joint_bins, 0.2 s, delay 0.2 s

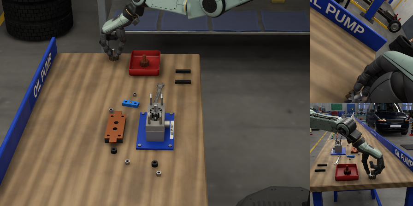R joints 35 50 35 22 -53 -37, 753 -380 860, 0 0 -100, 99 -11 0, 18, tips 20 38 149, 31 74 150, 8 75 150, -13 49 79. Torso joints 679. Base. Camera 471 1494 1859, 5 -83 -56, -100 -5 -2

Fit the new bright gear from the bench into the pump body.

128 128 128 128 128 128 9 128 130 128 128 125 128 128 125 128 128 128 128 128 128 128 128
